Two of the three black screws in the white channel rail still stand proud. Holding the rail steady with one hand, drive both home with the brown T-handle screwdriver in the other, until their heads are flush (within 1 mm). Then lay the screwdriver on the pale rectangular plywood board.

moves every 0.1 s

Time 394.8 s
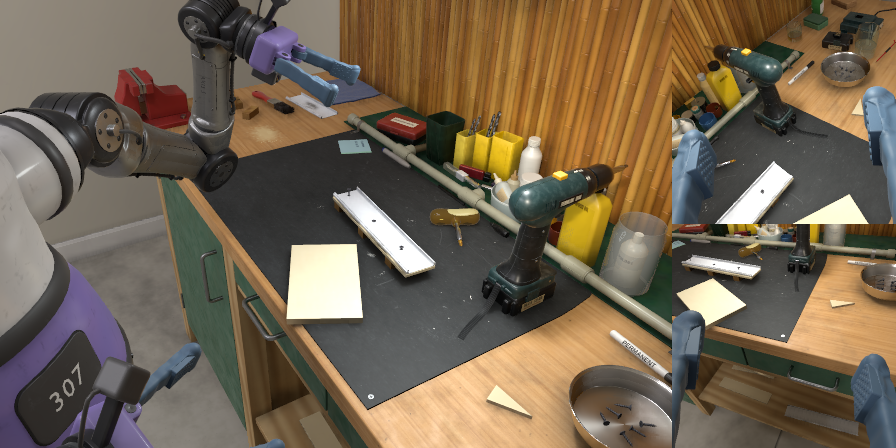C534 R476607339559530575568531434100e406660290 L504577452588537469471490405100e439629499

hold
L501503499501501501500
L502512497506504504500
L504527495513509509500e491493508
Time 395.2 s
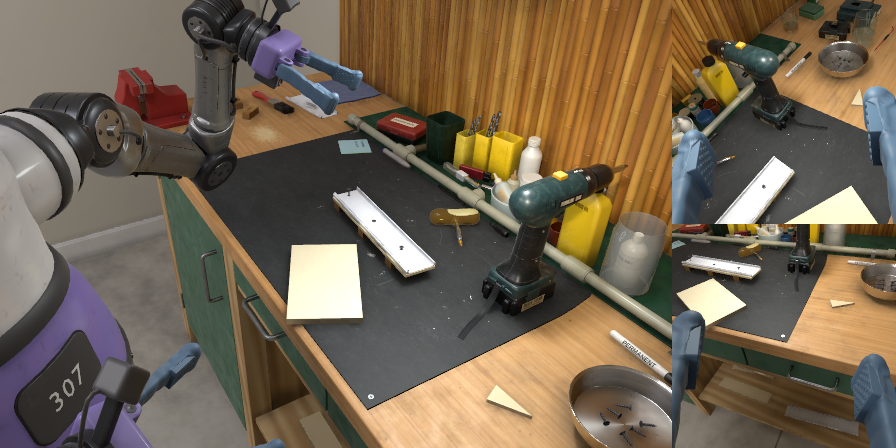C534 R476607339559530575568531434100e406660290 L504581451585543468467495406100e439629499

L505544492520515515500e486487514
L503559492524521519500e484482515
L496568493525526522500e484480516
L488571496523529524500e486477516
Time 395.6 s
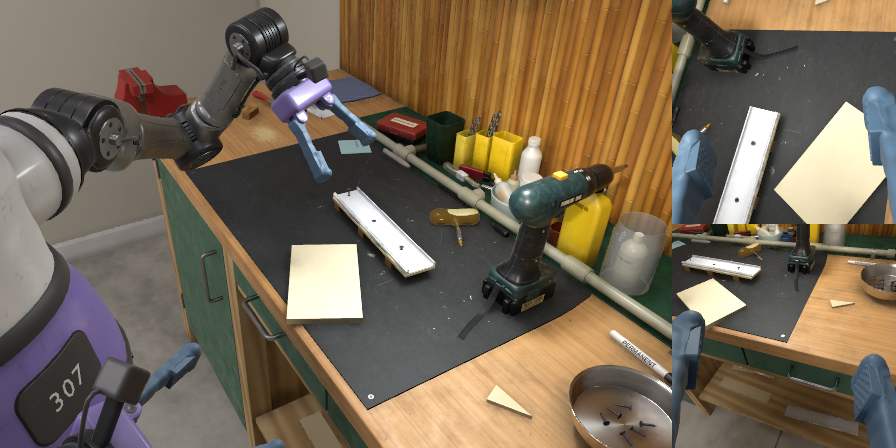C534 R476607339559530575568531434100e406660290 L504608447555576465435512425100e432622505

L482567500519529523500e489476513
L480557502514526521500e493478511
L481544504510520517500e497481508
L486528504506513511500e498488505
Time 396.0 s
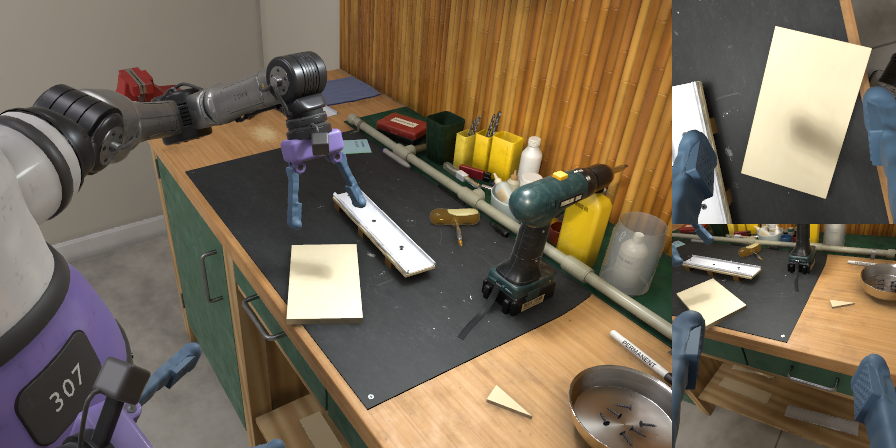C534 R476607339559530575568531434100e406660290 L496631448518593469411502454100e428613510

L493512502502507505500e498494503
hold
hold
hold
hold
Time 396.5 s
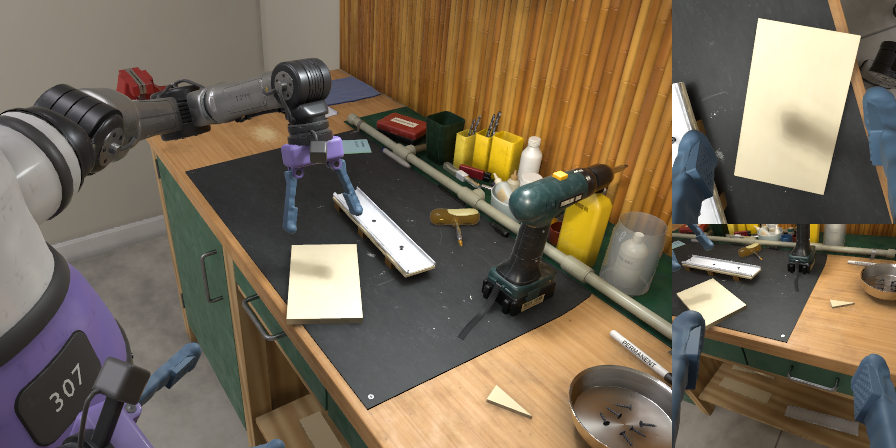C534 R476607339559530575568531434100e406660290 L495632449515594469410500457100e428611511

L499506500500500500470
L499514500
L500524501
L500532502
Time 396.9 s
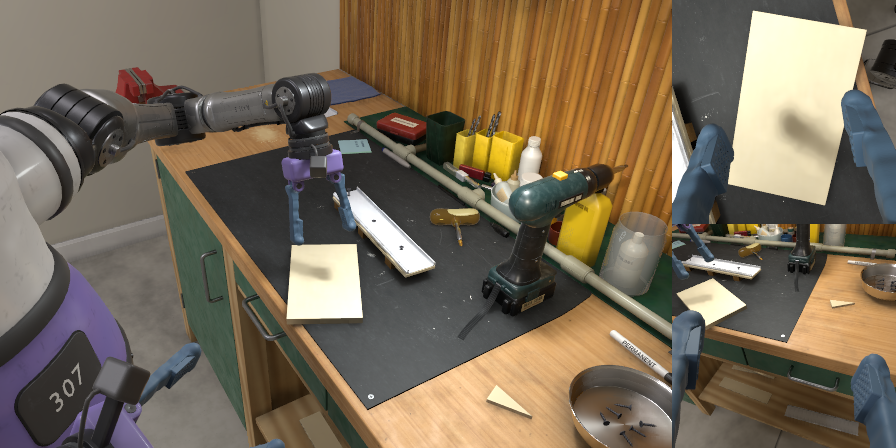C534 R476607339559530575568531434100e406660290 L495640449514594469410500457071e426614510

L500538502
L500538501
L499533501
L499526501
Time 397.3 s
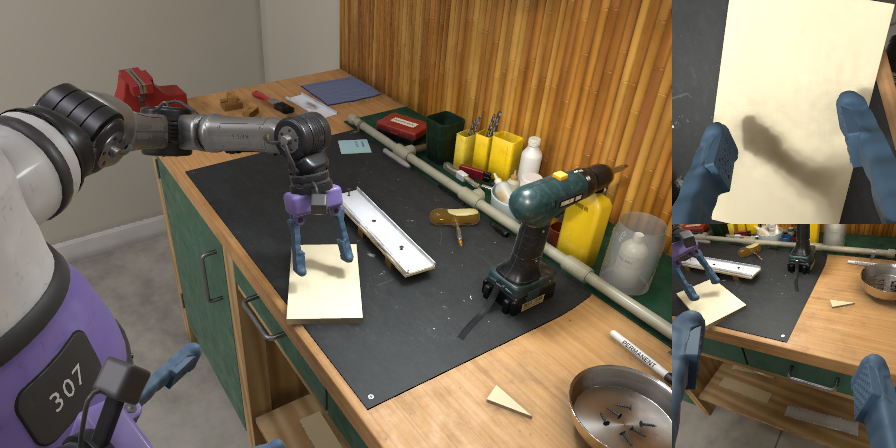C534 R476607339559530575568531434100e406660290 L494656449514594469410500457070e420619508

L500517500
L500509500
hold
L500501500
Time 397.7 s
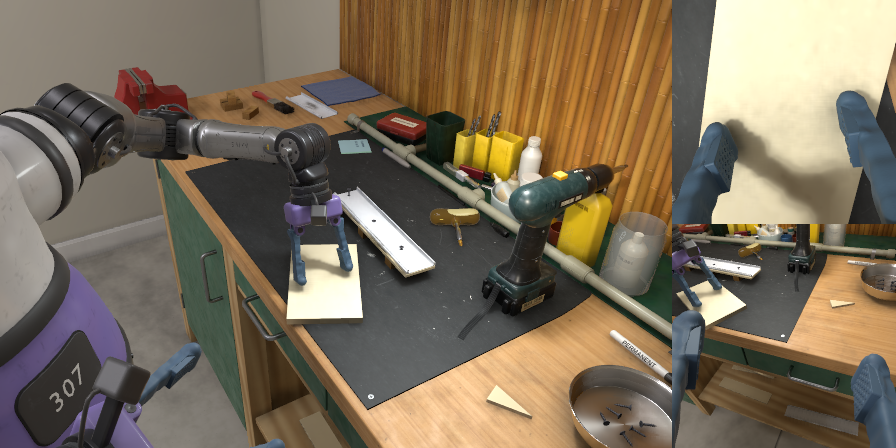C534 R476607339559530575568531434100e406660290 L494659450515594469410500457070e419621508

hold
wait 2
L500502500
L500505500
L500507500
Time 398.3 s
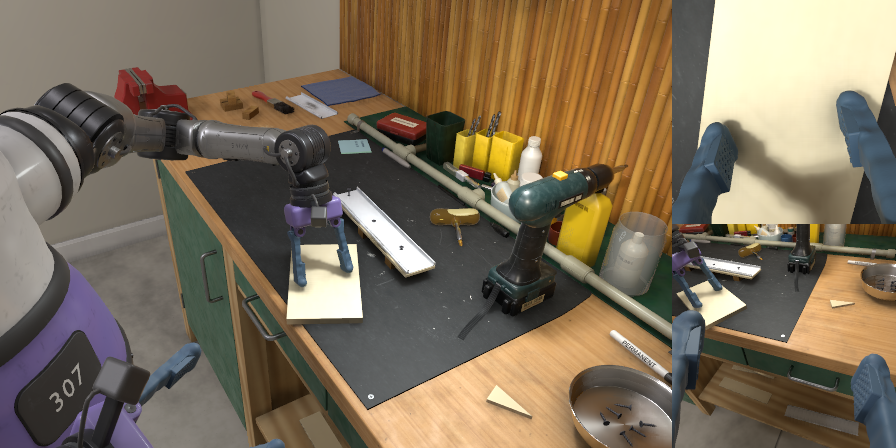C534 R476607339559530575568531434100e406660290 L495660449515594469410500457070e419621508

L500508500
hold
L500508500
hold
L500507501
L498507503
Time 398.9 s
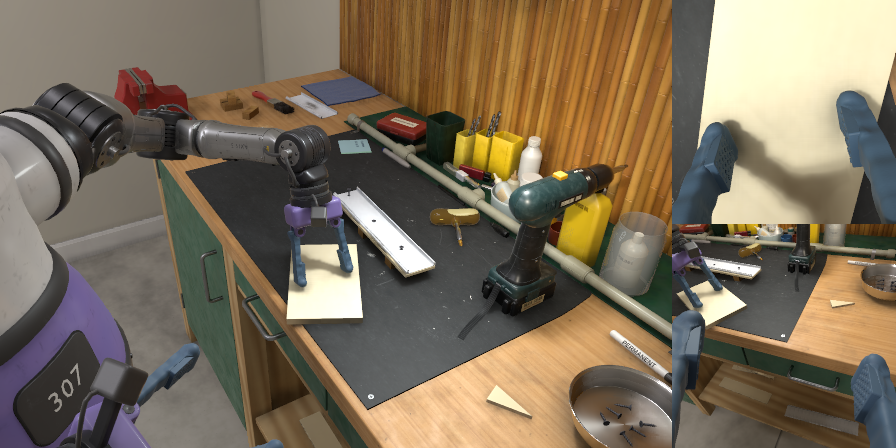C534 R476607339559530575568531434100e406660290 L495660449515594469410500457070e419621508

L496507507
L492507514
L488507520
L486507523
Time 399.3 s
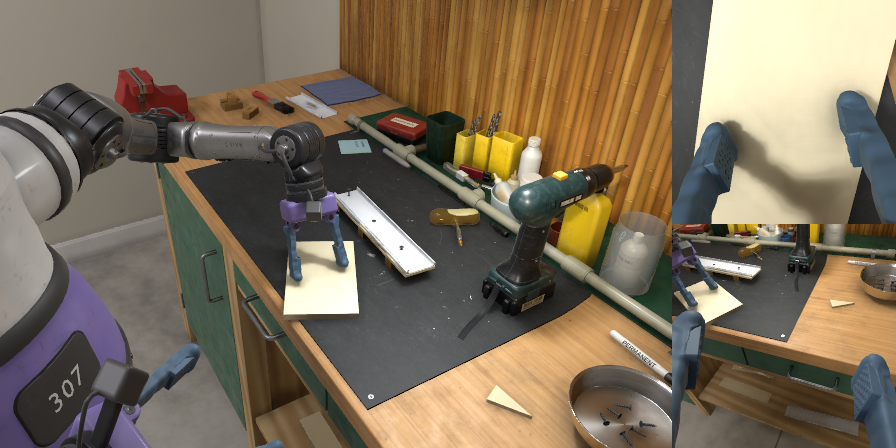C534 R476607339559530575568531434100e406660290 L492660454515594468410500457070e413623507

L485507524
L485507525
L485507525
L486508525
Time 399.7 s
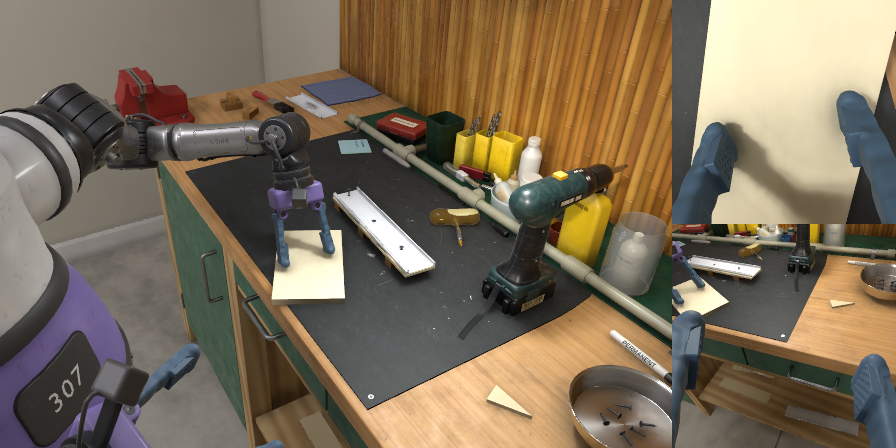C534 R476607339559530575568531434100e406660290 L486660464515594468410500457070e403625505

L485507525
L485507525
L485507525
L485507525
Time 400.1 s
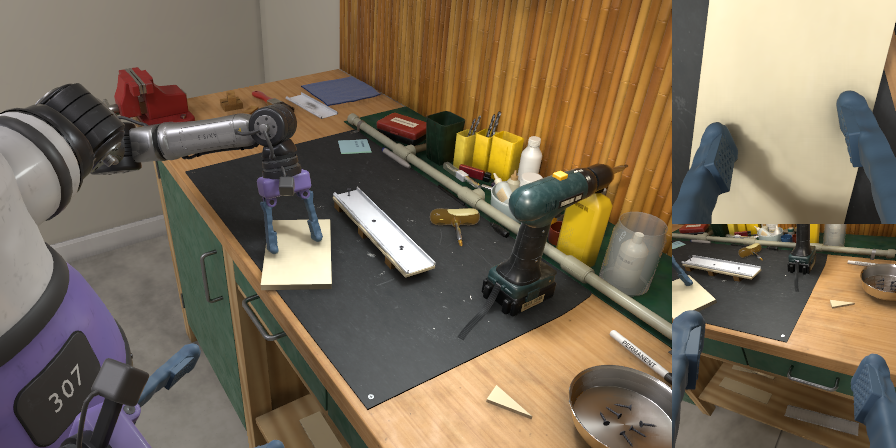C534 R476607339559530575568531434100e406660290 L480660474515594468410500457070e395626503

L485507525
L485507526
L485507526
L485507525
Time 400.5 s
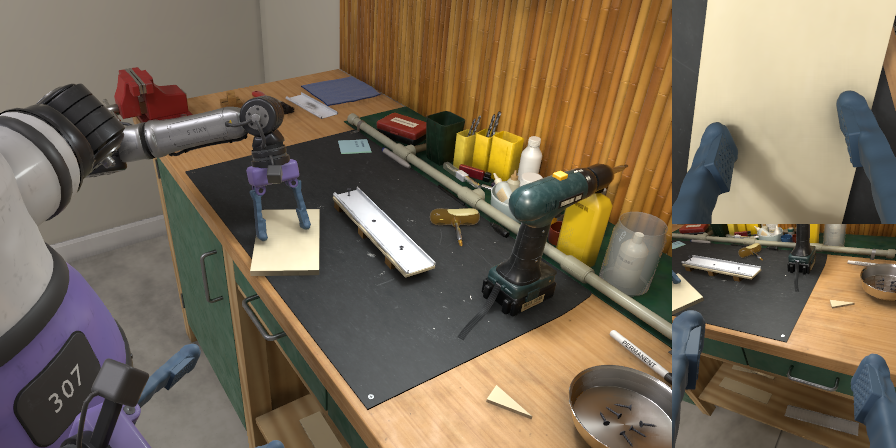C534 R476607339559530575568531434100e406660290 L475660484515594468410500457070e388626501

L485507525
L485507524
L487507521
L490507517
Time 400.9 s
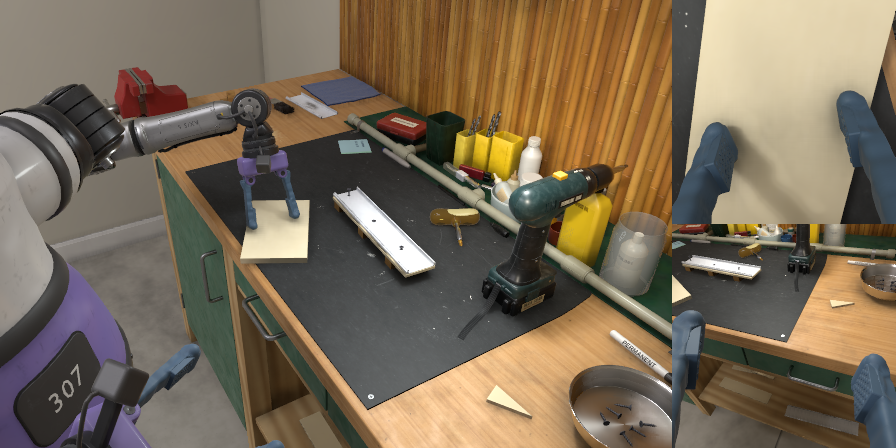C534 R476607339559530575568531434100e406660290 L469660493515594468410500457070e383625500

L493507512
L495507507
hold
hold
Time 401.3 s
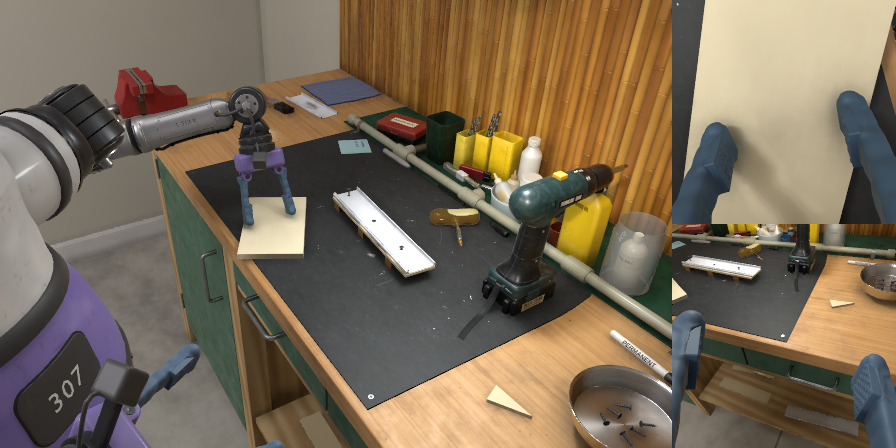C534 R476607339559530575568531434100e406660290 L468660496515594469410500457070e382624499

hold
L499499501500500500530
L499496502
L499486501501500500500
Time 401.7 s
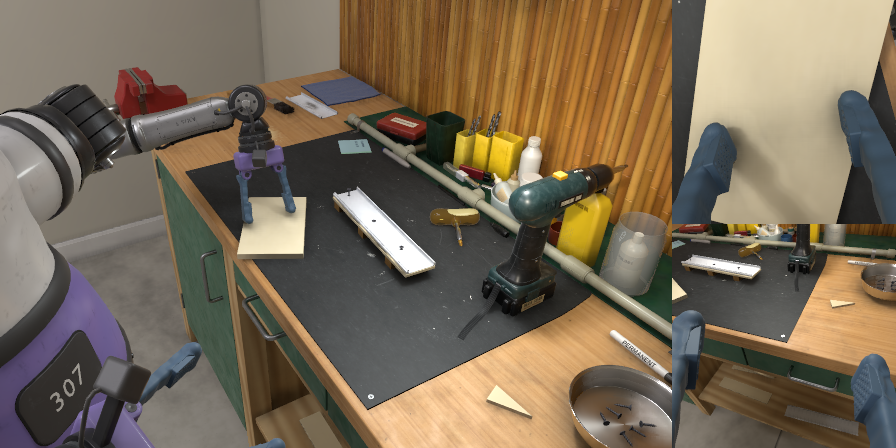C534 R476607340559530575568531434100e406660290 L467658496515594469410500457080e382624499

L500475499
L504471498
L509473498
L520478495
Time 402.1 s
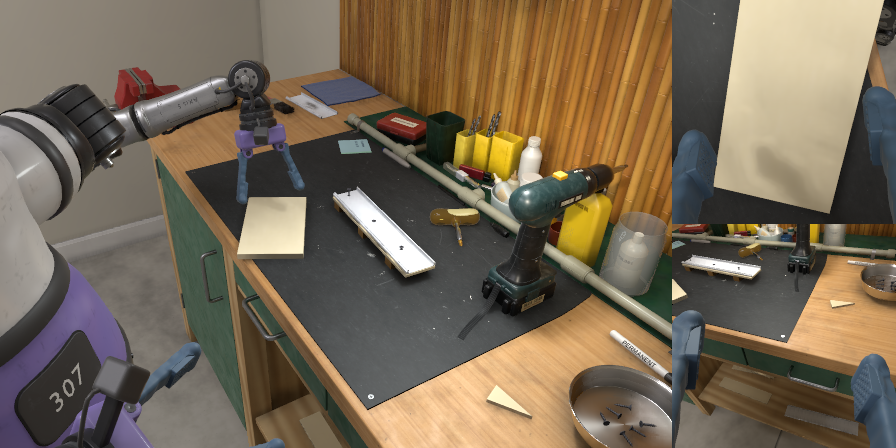C534 R476607340559530575568531434100e406660290 L470646495515594470410500457100e386621503

L530484492
L539490490
L546494489500499500500
L548496488
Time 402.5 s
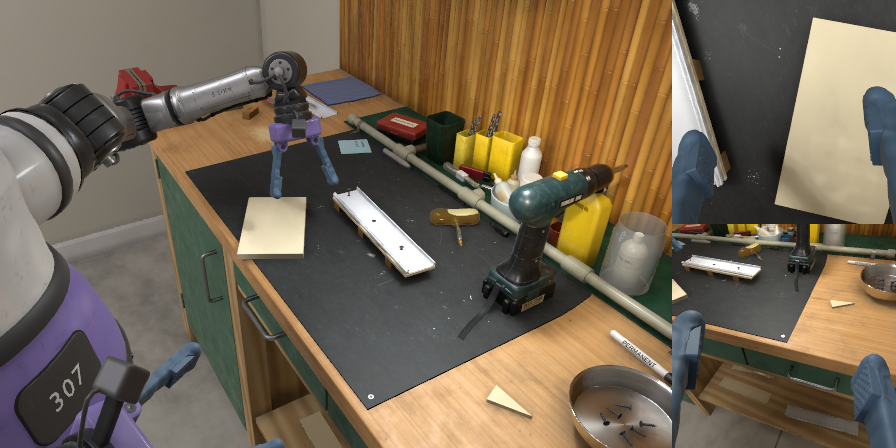C534 R476607340559530575568531434100e406660290 L488642491514594470410500457100e402616509

L548496487
L548496487
L547496488
L544497489
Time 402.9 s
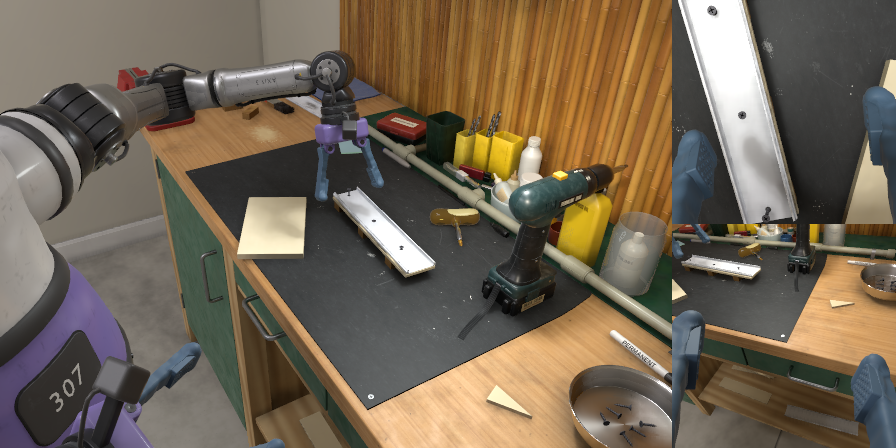C534 R476607339559530575568531434100e406660290 L509640485514594470410499457100e421604514

L540497491
L529497493
L519498495
L509500498
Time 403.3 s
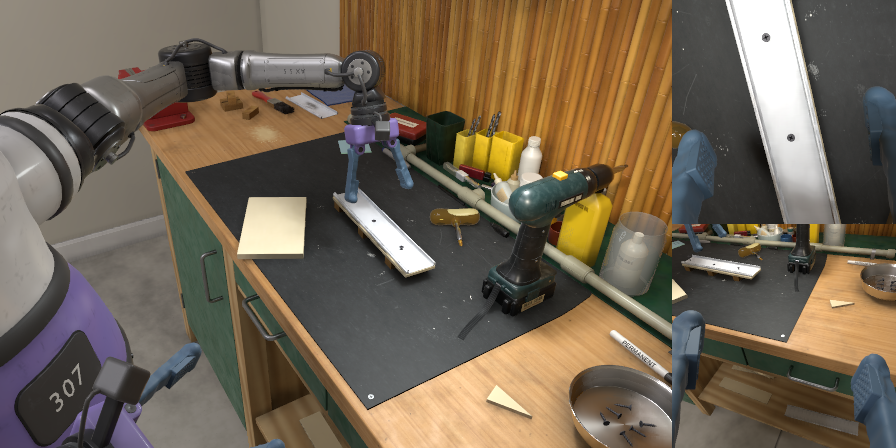C534 R476607339559530575568531434100e406660290 L520639482514594470410500457100e433593514

hold
hold
hold
L500508500500500500478
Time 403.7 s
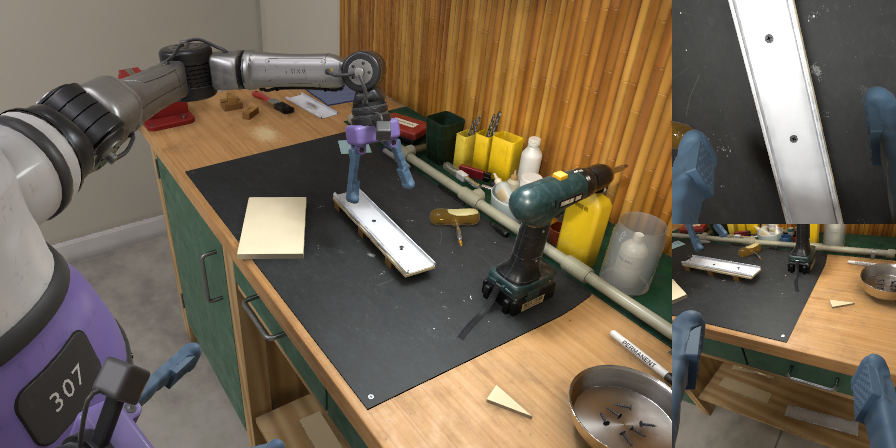C534 R476607339559530575568531434100e406660290 L521640482515594470410500457100e434592514

L501517501
L501528502
L500536502
L500535501
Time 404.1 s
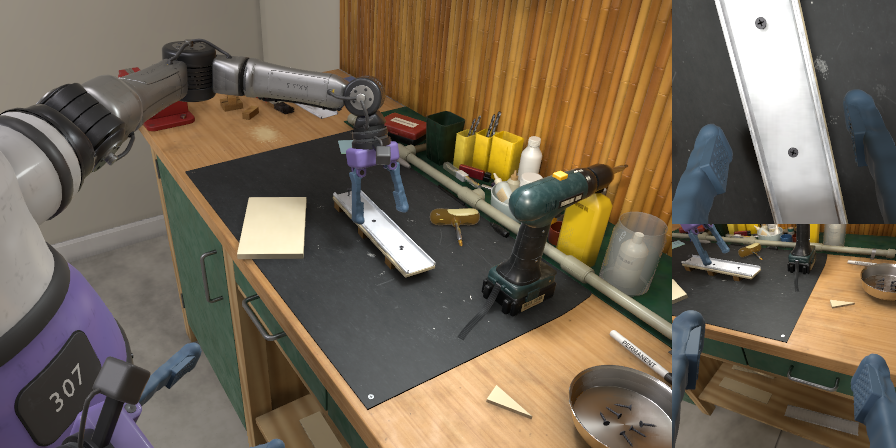C534 R476607339559530575568531434100e406660290 L521653483514594470410500457078e434592514

L500528501
L500518500
L500510500
hold
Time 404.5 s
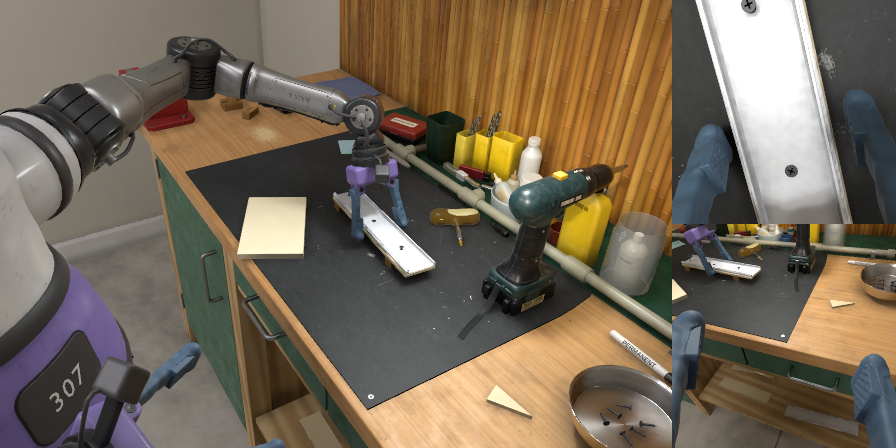C534 R476607339559530575568531434100e406660290 L521660483515594470410500457078e436591513

L500501500
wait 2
L500500500500501500460
L500500500500501500460
L500500500500500500460
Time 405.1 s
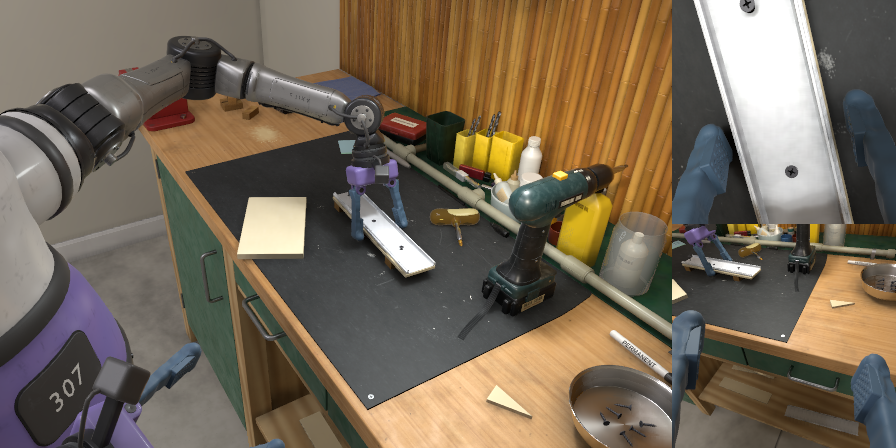C534 R476607339559530575568531434100e406660290 L521660483514594469410500457076e436590513

L500500500500500500460
L500500500500500500460
L500500500500500500490
L500497500500500500490
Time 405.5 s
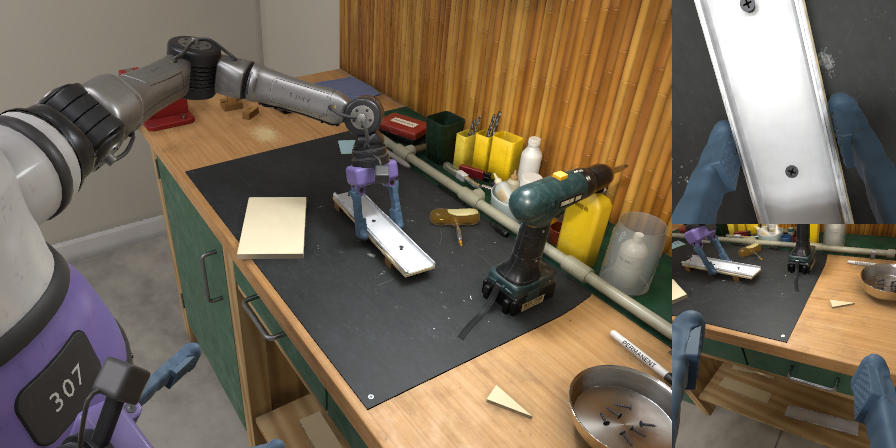C534 R476607339559530575568531434100e406660290 L521660483514594470410500457059e436590513

L500492500500500500490e499499501
L500485498e497500501
L499478495e496502501
L499477487499499500500
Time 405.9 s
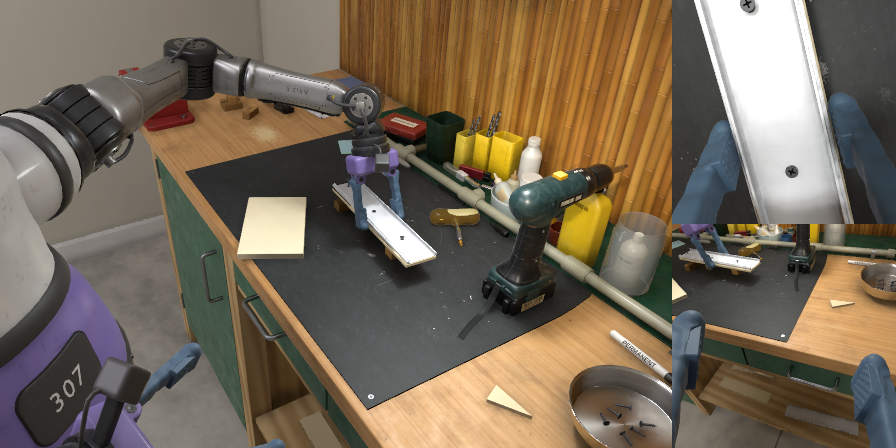C534 R476607339559530575568531434100e406660290 L521653481515594469410500457059e434591514

L497481475499498500500
L496488464500497500500
L495495455500497500500
L494499449500496500500
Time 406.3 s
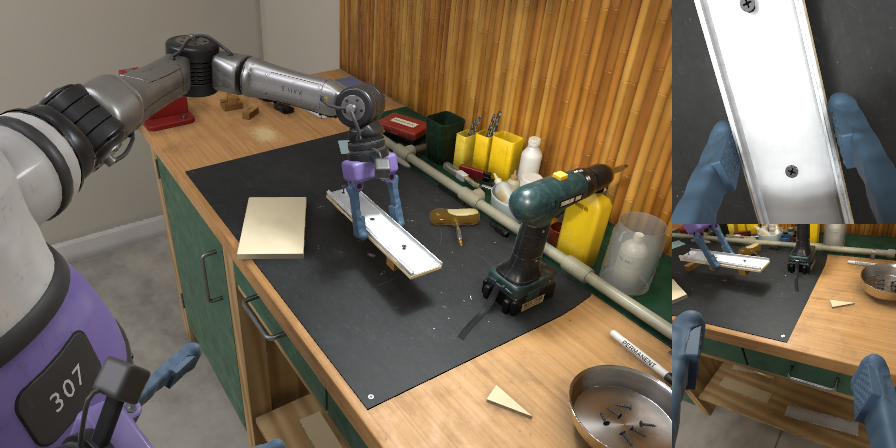C534 R476607340559530575568531434100e406660290 L519649467516594470411500453059e436590513

L494499448499496500500
L494499448499496500500
L494500449499496500500
L494500448499497500500
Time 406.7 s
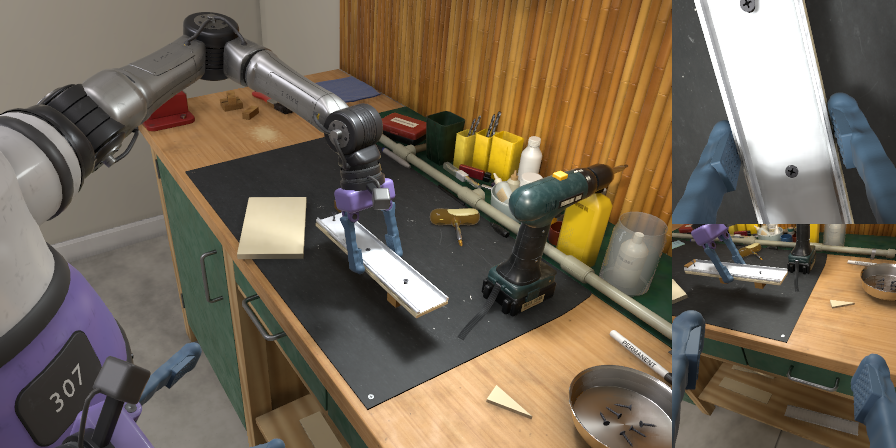C534 R476607340559530575568531434100e406660290 L516649441518594471415500447059e446580510

L494499447499497500500
L495501451500496500500
L496505458500497500500
L496512468499498500500e527482476
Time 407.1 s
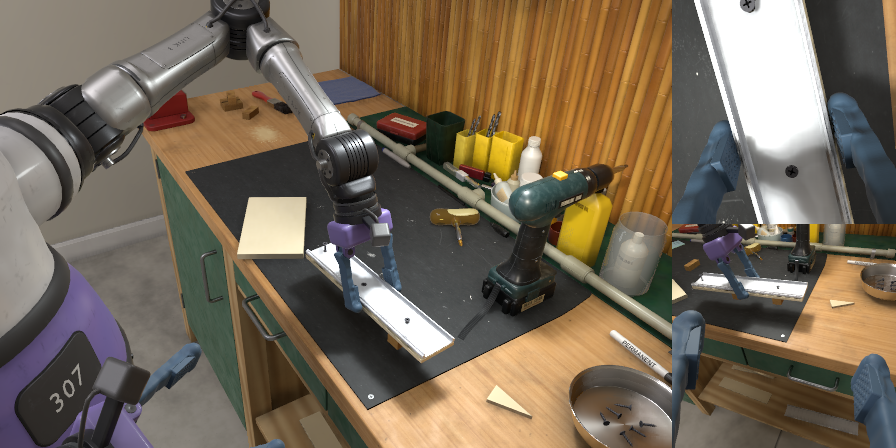C534 R476607339559530575568531434100e406660290 L514650421519594472418500443059e461567499

L497518480e521486479
L499519490e516489482
L500517497e512490485
L501512500e508493490
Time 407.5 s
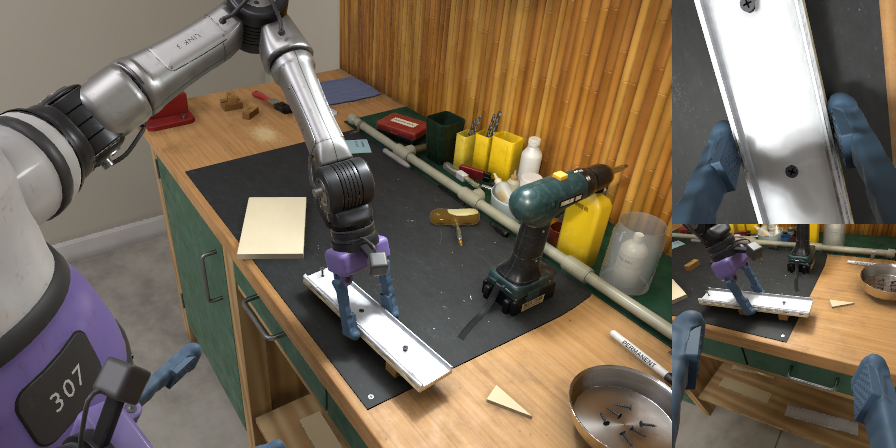C534 R476607339559530575568531434100e406660290 L513658417519594472418499443059e469561490

L501506501e504497495
L500503501
hold
hold
hold
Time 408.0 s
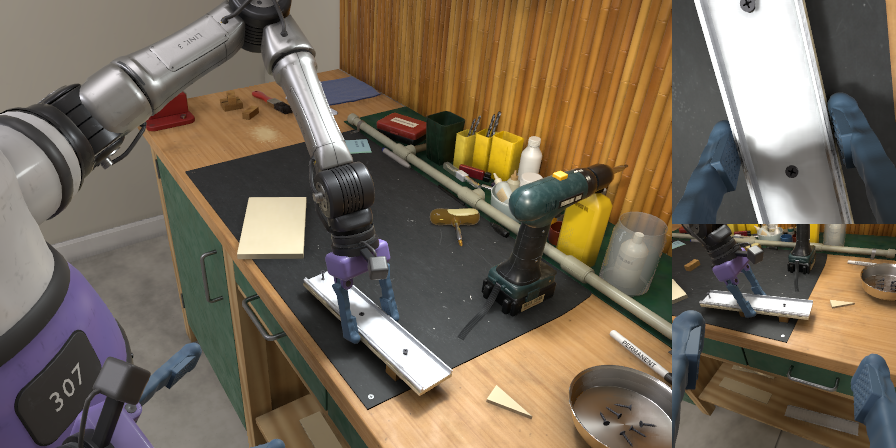C534 R476607339559530575568531434100e406660290 L513660417519594472418500443059e470560489

L500500500500499500517
hold
hold
hold
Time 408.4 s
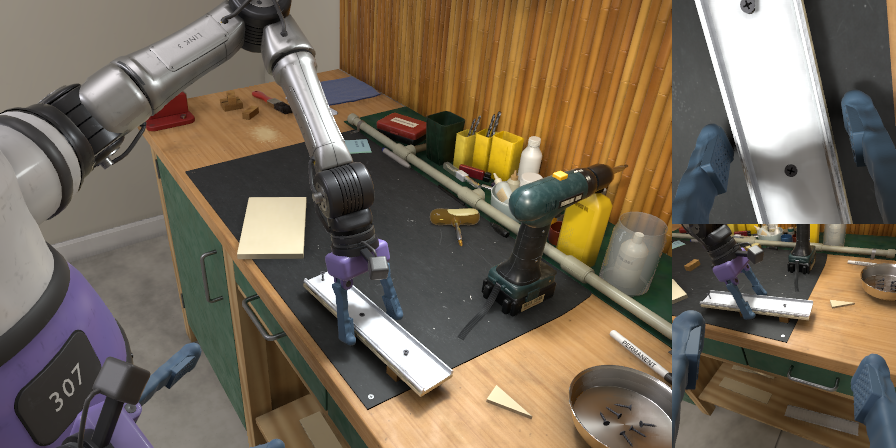C534 R476607339559530575568531434100e406660290 L513660417520594472419500442076e470560489

L500497500
L500491500
L500482502
L499473504
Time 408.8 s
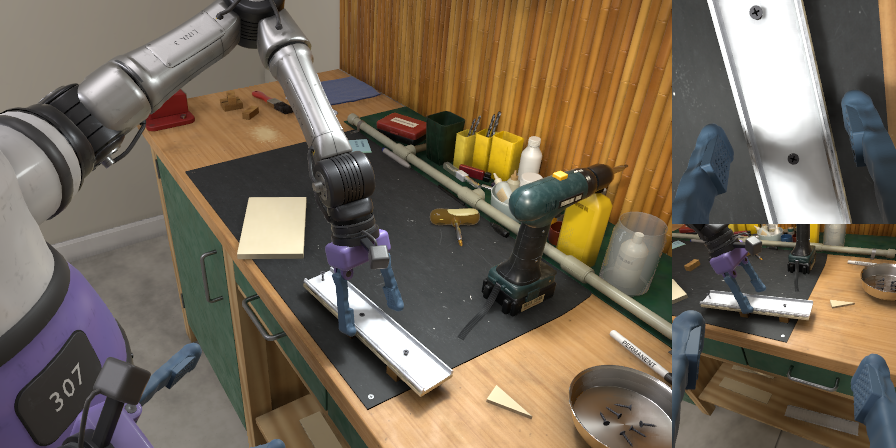C534 R476607339559530575568531434100e406660290 L513654418520594472419500442076e468559491

L498473513500501500500
L498479526500502500500
L498488538500502500500
L497495548500502500500e457541536
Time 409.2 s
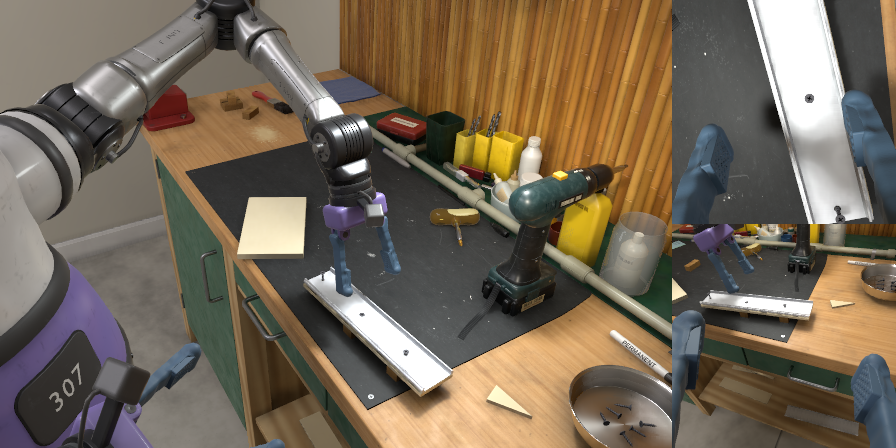C534 R476607339559530575568531434100e406660290 L512646431519594471417500444076e455563502

L496499551501503500500e452561535
L496501548501503500500e456577524
L497502547501503500500e461577511
L496502551501502501500
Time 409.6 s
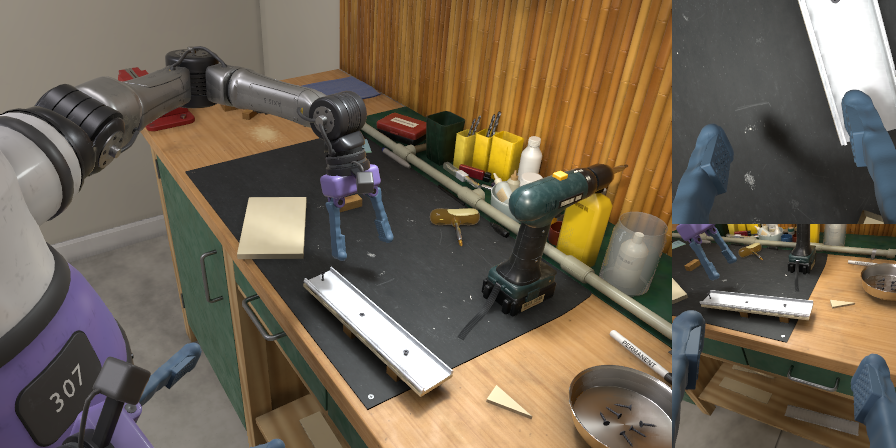C534 R476607339559530575568531434100e406660290 L511645452518593469414500448076e435595513

L495502554501502501500
L495502555501502500500
L495502556502502501500
L496501556502503501500e485505500
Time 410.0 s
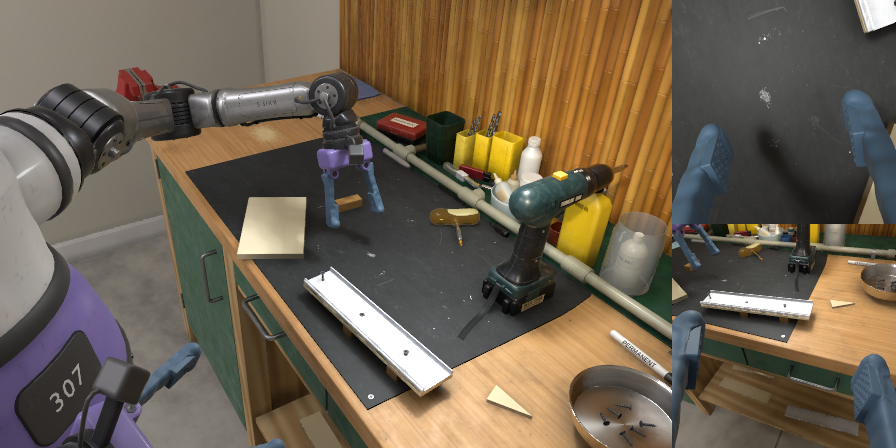C534 R476607340559530575568531434100e406660290 L509646476517593469413500451076e424612511

L496501555e489499501
L496501555501502500500e492500501
L496501554501503500500
L497500552502503500500
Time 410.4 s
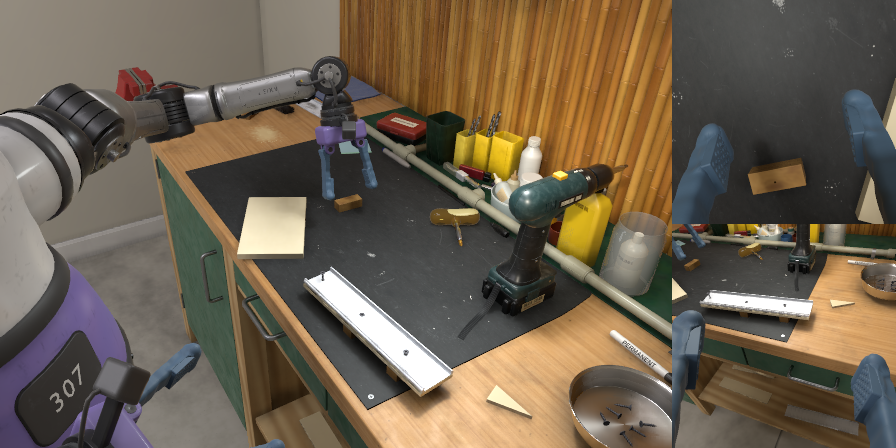C534 R476607339559530575568531434100e406660290 L507646499516593468410500455076e420612511

L497500545
L498500533501501501500
L499500521501501501500
L500500510
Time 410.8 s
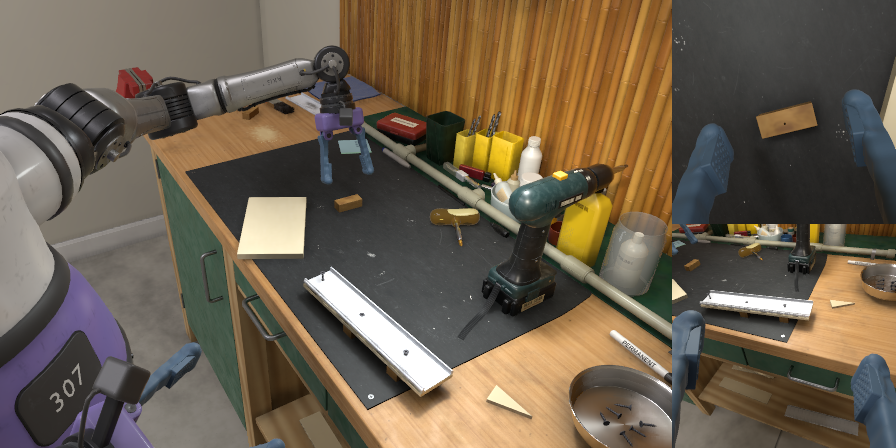C534 R476607340559530575568531434100e406660290 L506646511515594468410500457076e421610512

hold
hold
L501506501501499500492
L501513501
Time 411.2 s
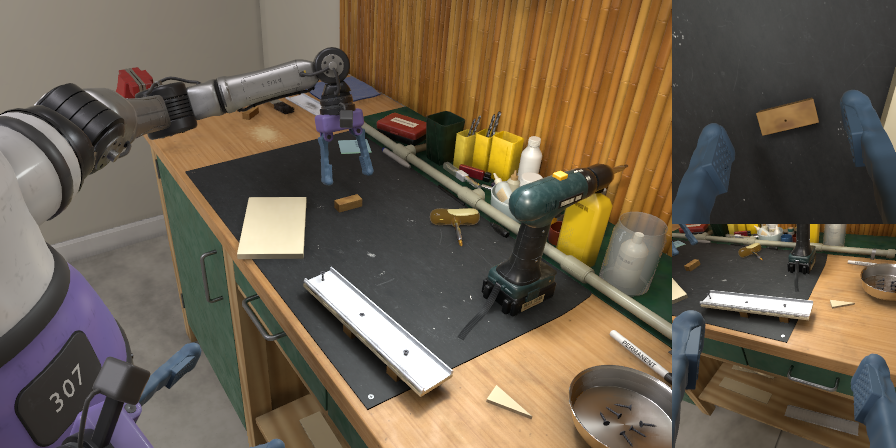C534 R476607339559530575568531434100e406660290 L506648512515594469410500456069e421610512

L501522501
L501528501500499500500
L501527501
L500522501
